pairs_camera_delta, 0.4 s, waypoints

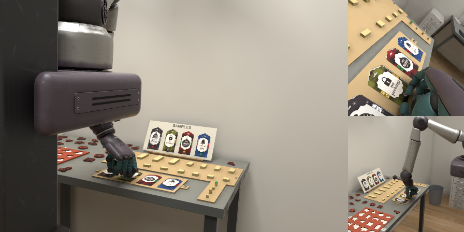R -168 193 987, -13 98 17, 92 18 -34, 7, tips 17 31 107, 18 62 108, 6 44 73, -10 40 65, -22 41 57. Base. Camera 348, 6 -99 -15

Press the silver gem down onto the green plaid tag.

position x=-3 y=+8 z=+2 rotation rx=+0.4 ry=-0.1 rz=+0.5 grip=-1 thumb thumb_x=+0 thumb_y=+0 thumb_z=+0 index index_x=+0 index_y=-1 index_z=+0 middle middle_x=+0 middle_y=+0 middle_z=+0 ring ring_x=+0 ring_y=+0 ring_z=+1 little little_x=+1 little_y=-2 little_z=+2 | base forward=+0 left=+0 turn_left=+0.0
